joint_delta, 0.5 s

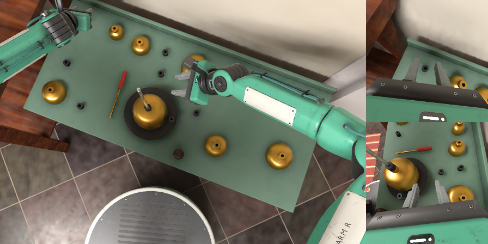R joints 84 33 -119 88 125 -25 -56, 615 -68 119, 8 64 -77, 99 -14 -1, 38. L joints 72 27 -107 56 51 -29 57, 837 257 69, 64 -4 -77, -6 -100 0, 36. Torso joints 693. Base. Camera 368 -99 1081, 14 1 -99, 9 -100 1

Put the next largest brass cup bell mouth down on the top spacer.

R467480521360536516537500 L502502500504499498501500 T498 B500500500
